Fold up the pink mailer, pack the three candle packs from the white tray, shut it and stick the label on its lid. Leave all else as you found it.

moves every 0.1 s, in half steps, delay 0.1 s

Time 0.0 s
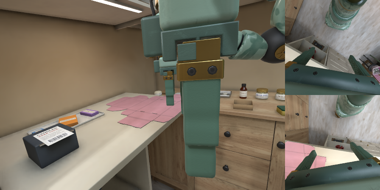C514 R520534364500600500478500402110e588500352 L512522289500600499477499403110e505484220

hold
B501498498
B502492494
B504485489
B507478484
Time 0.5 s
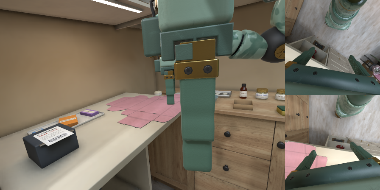C514 R521533367500600500477500403110e588500353 L512522291500600500476500403110e505484222

B509470479
B510464474
B512459469
B513453466
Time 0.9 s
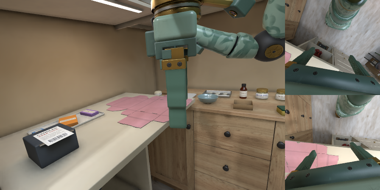C514 R529534389500600500469500405110e596500370 L514522314500600500468500405110e501484246

B514449463
B514446461
B515444459
B515443458
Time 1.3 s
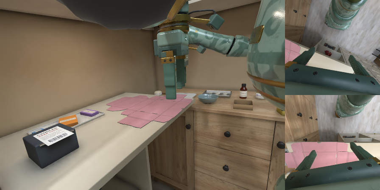C514 R542534415500600500459500409110e605500386 L519522342500600500458499409110e499484271

B515443458
B515443459
B515445460
B515448462
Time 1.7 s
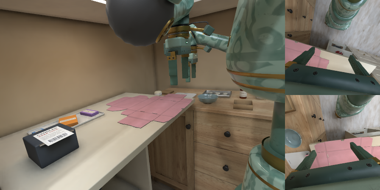C514 R562534445500600500448500415110e620500408 L530522376500600499447499415110e501484308

B514452465
B512456468
R500498496 B510462472
B509468477
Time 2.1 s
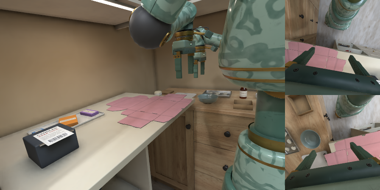C514 R581534467499600500439499421110e636500425 L542522402500600499438499422110e506484339

L500498496 B507475482
B505482487
B503490492
hold
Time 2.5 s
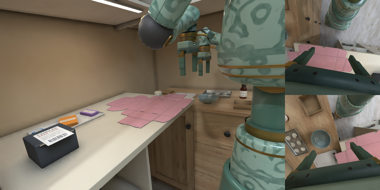C514 R592534477499600500435499424110e646500434 L549522415499600499434499425110e511484356

hold
hold
hold
hold
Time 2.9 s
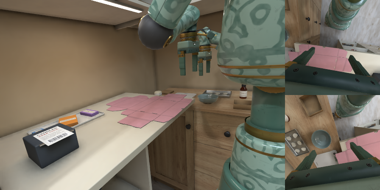C514 R591534477500600500435500424110e646500434 L549522414500600500434500425110e510484356

R500502500 L502502500e494496502
R500510498e500510500 L500510498e469478514
R500524498e500526500 L498524498e451470525
R500540500e500538500 L498540500e453478526
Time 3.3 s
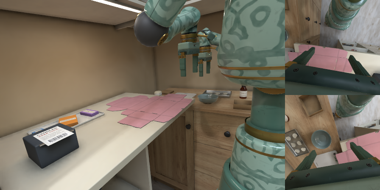C514 R592536477500600500435500424110e646501434 L549524414499600500434499425110e508482357

R500550500e496546494 L500550500e463486524
R500550500e494546492 L500550500e473496521
R500542500e498542498 L500542498e479504519
R500538500e500540502 L500538498e483506517
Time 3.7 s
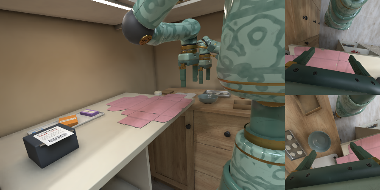C514 R591547477500600500435499424110e645511432 L549535414499600500434499425110e499479363

R502538500e500540502 L500538500e485508519
R502542500e500542500 L500540500e487506521
R500540498e500542502 L500540498e487502523
R498530498e505538510 L500532498e487494525
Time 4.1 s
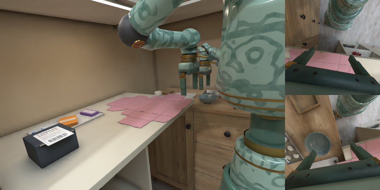C514 R592556477500600500435500424110e645520432 L549544414499600500434500425110e496481367

R500516500e507526514 L500516500e489482525
Le495478516
hold
hold
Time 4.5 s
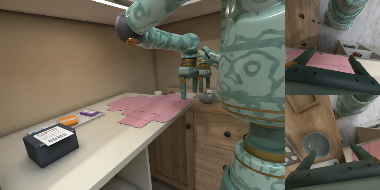C514 R592559477500600500435500424110e646526434 L549547414500600500434500425110e493477371

hold
hold
R464498498496478504495 L496504502500512502500
R426496494492454508482 L494506506502526504495
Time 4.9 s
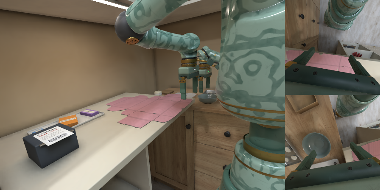C514 R591559477499600499437499423110e646526434 L549547414500600500433500426110e493477371

R397496491491438510500 L491508510502534506500
R379496490489426517484 L489508513504538508491
R365494489489418521500e393494521 L489510513504544508500
R355494487491414524483e370494501 L489512515502548508495
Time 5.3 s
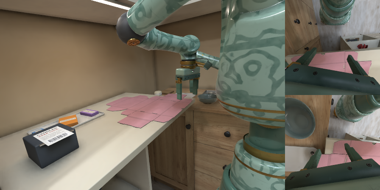C514 R567558475492599489483488402076e632525443 L547549417495600503415497447100e494478372

R351494486494412530500e357486483 L487512515503550510500
R353494485494414532485e356474473 L487512517503552512494
R365494487498420532500e364462471 L487512517501554512500
R379494486500430532489e383454476 L487512517501554512494
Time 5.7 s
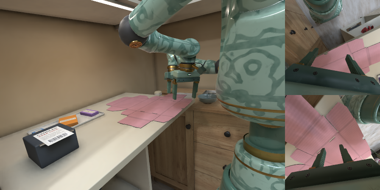C514 R535557472483595475548486414044e602521441 L544552420489599507402490484089e496480372

R401494487501442528500e409452487 L487512517499554514500
R425500490503456522497e433456491 L487512515499552514495
R456526492503476514500 L489510515499548512500
R480550495500490508500 L489508515499544512496
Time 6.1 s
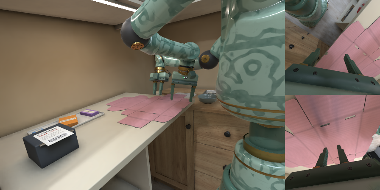C514 R515557470477592467580498440030e581511438 L540555424483598512405481524078e497481373

R494552498 L489508513499540512500
R500542500 L491508510497534512496
R500528500 L492506508497528510500
R500516498502500500500 L494504506498522506500
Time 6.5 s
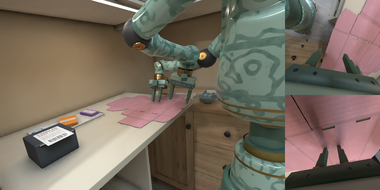C514 R514568470476591466581499441030e578508438 L538557427478597515418474551070e498482373

hold
R502508498 L498500500500502500500
hold
hold
R513508489 L508516494500502500500
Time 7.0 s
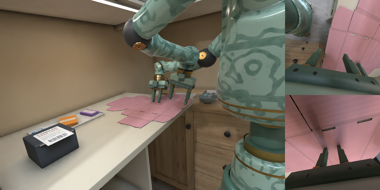C514 R514568470476591467581500442030e578508438 L537557427478596516422473557070e498482373

R525510483 L515528487
R521512483 L511520489
hold
hold
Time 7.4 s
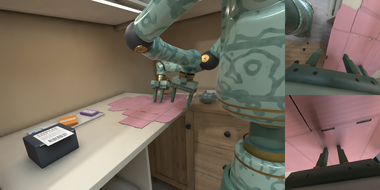C514 R516568468476591467581501441029e580512435 L539561425478596516423473558070e499484373

hold
R506514496 L496516504504502506500
R506518496 L492532508507502510500
R506520496 L489540511508500510500
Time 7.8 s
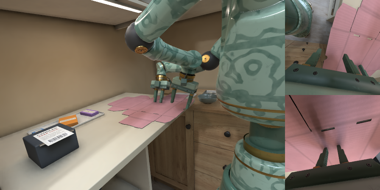C514 R516568468475591467581501441029e580512435 L539563426476596518424470558070e500485373

R506522496 L485540513508500510500
L483524513506500508500
L481502517504500506500
L487486513504500506500
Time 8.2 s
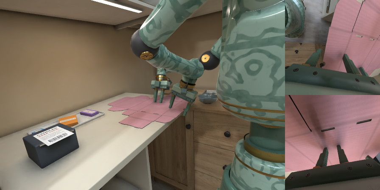C514 R517568468475591467581501441029e580511435 L536570428470593523426462556070e503490373

L492472506506500508500
L492462506509500512500
L488456509511500515500
L483452513513500517500
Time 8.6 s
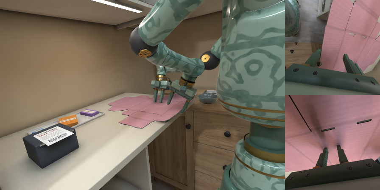C514 R516568468475591467581501441029e580511435 L534565429464589527429455554071e502488374

L477450519513500515500
L467454528504500506500
L460464534494500492487
R506522496 L452484537481498477500
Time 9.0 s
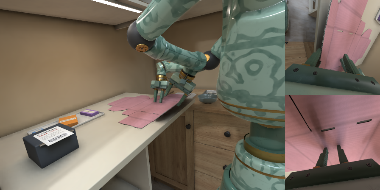C514 R516568468475591467581501441029e580511435 L530555432457584533433446551071e500483375

L450502539472498463489
L452520538468500458500
L454530536468500458496
L460540534474500463500
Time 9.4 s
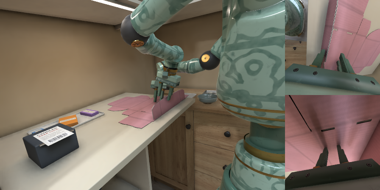C514 R516568468475591467581501441029e580511435 L521555440479597514423475559048e497480373

L465544530483500475500
L477534517491500488500
L488516505
L499486490504498506500
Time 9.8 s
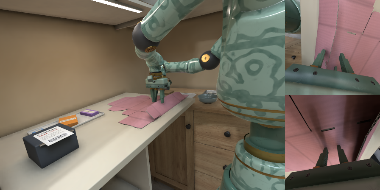C514 R516568468475591467581501441029e580511435 L515562444501600499421501561045e505484378

L510454469507498510500
L515434441507500510500
L516432421506500508490e425450448
L517456411504500506500
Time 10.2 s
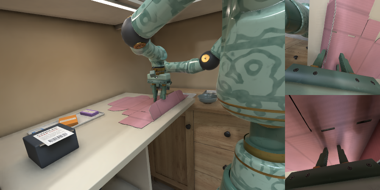C514 R516568468475591467581501441029e580511435 L517553438496600503421495561044e495480371

L519484405502500506484
L517496401502500506500
L515498403502500504482
L514498417502498504500
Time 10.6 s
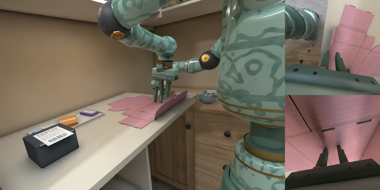C514 R516568468475591467581501441029e580511435 L521547417491599507421488560018e483474359

L511498435
L506500464
hold
hold
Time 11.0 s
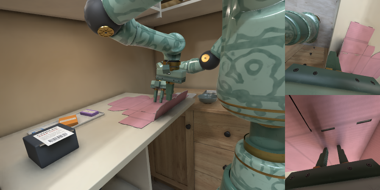C514 R516568468475591467581501441029e580511435 L523547403489599509421486559000e479473352

hold
L496534502509502514500
L492566504519502527500
L488580509528500535500
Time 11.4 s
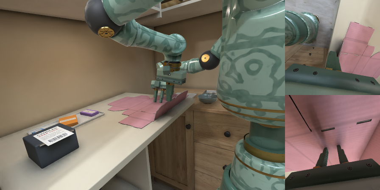C514 R516568468475591467581501441029e580511435 L523550403485598511422481560000e480475352

L481578513530500537500
L466548510519500523500
L450514507
L443502517
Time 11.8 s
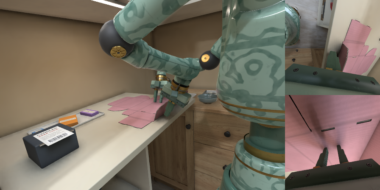C514 R516568468475591467581501441029e580511435 L519565405463589527429454554000e485487352

L446500533
L454500544498500496500
L463500554493500490500
L481500561487502481500
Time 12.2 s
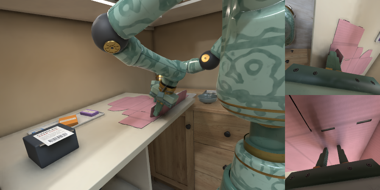C514 R516568468475591467581501441029e580511435 L507565411464589527429455554000e482483350

L503500564484502469500
L525500563488504457500
L539498556491506450500
L546498540490504460500
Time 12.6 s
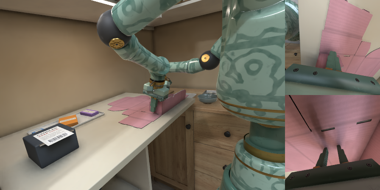C514 R516568468475591467581501441029e580511435 L507565424486597518422478559000e484480357

L551500525489502475500
L549500512491500486500
L536496504
L506474506e494478506
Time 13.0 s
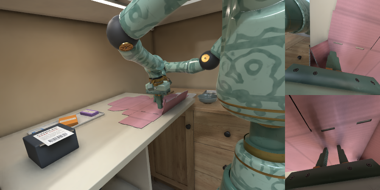C514 R516568468475591467581501441029e580511435 L518565430508599510420500561000e489482363

L477448513
L449434519500500504500
L429434520503500510500
L411452515505500524500
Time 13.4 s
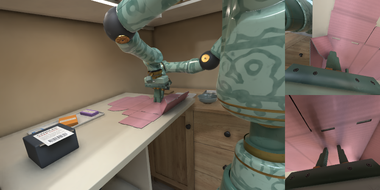C514 R516568468475591467581501441029e580511435 L512553433506599511420498561000e485473363

L398474507510498536500
L390498496514496539500
L387518484516498539500
L393534477516498533500
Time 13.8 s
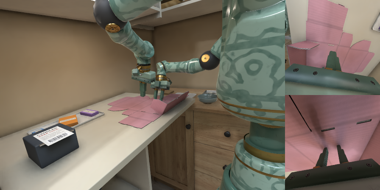C514 R516568468475591467581501441029e580511435 L492548433484597518422476558000e482469359

L403546479513498525500
L423570482507500514500e501536480
L443584489502500506500
L470568496
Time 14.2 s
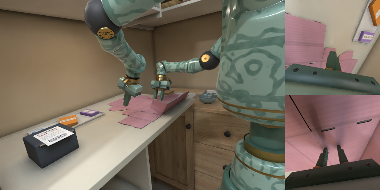C514 R516568468475591467581501441029e580511435 L471559428466590526428457555000e479475352

L492542500
L500524502
L502516502
L500508502
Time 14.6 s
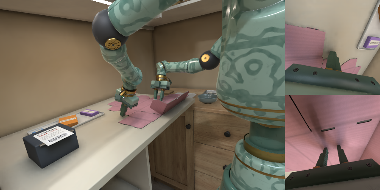C514 R516568468475591467581501441029e580511435 L467569427465590526429456555000e482481352

L500504502
hold
hold
R504522496 L506502508
L513500513
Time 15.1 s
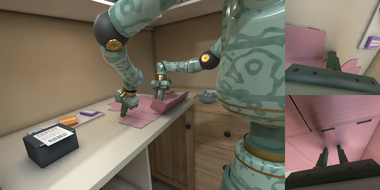C514 R516568468475591467581501441029e580511435 L467570427464590526429456555000e482482352

R502522496 L517498517
L513500517
R502520494 L507502512
hold
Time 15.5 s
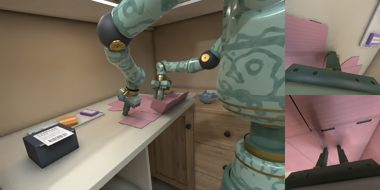C514 R516568468476591467581501441029e580511435 L470569430464590526429456555000e484482355

L504502508502500498500
hold
hold
L504498508504502496500
L505494510508504494500
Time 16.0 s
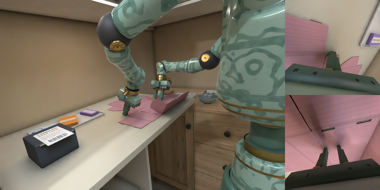C514 R516568468476591468581501441029e580511435 L470569430465590526429456555000e484482355

L505490512517510485500
L507484514529518477500
L509480514537522472500
L511476517539524470500
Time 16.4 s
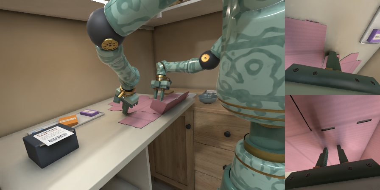C514 R517568468476592468581501441030e580511435 L470566431482587546428456554000e479481344

L515472523535522472500e484488467
L511466523529516478500e487482485
L518466529519510489500e494486498
L522472535510504499500
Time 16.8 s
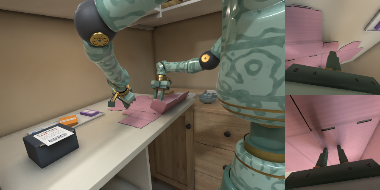C514 R517568468476591467581501441030e580511435 L473560436501577563428456554000e476479340

L530484541504500504500
L534494544504500506500
L534508546504500506500
L532518546
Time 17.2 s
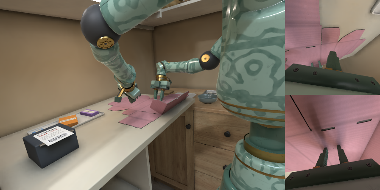C514 R517568468476591468581501441030e580511435 L480557445499574567431451553000e478480344

L530528543498498504500
L526534537494496506500
L519536527492492508500
L513528517490490508500
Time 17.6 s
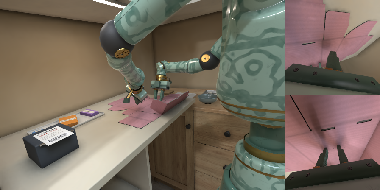C514 R517568468476591468581501441030e580511435 L487563453495576565431450553000e485487353

L514492509484490509500
L520458503478488507500
L530458498472488505500
L538478492466488502531
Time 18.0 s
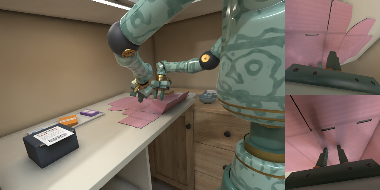C514 R517568468476591468581501441030e580511435 L491560455485583554430453553000e489486359

L551494485451490490500
L565502477441490479540
L573502472441492475538
L569508470451496476531
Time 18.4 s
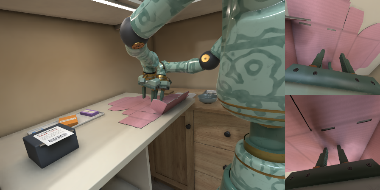C514 R517568468476591468581501441030e580511435 L504559451491598519422481560063e496481372

L555536473471498485500
R500520494 L535562478488500495500
R500518496 L515558487496500498500
R500514498500502500500 L504538496
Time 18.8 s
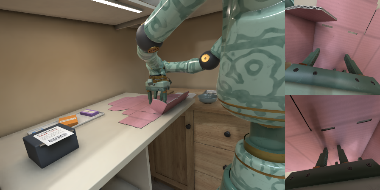C514 R517568468476591467581500441030e580511435 L515567445499600500421500561080e507485379

R500504500500504500500 L500522502
R500492500 L498514502
R500468500498502500500
R504444504500502500493e512508503
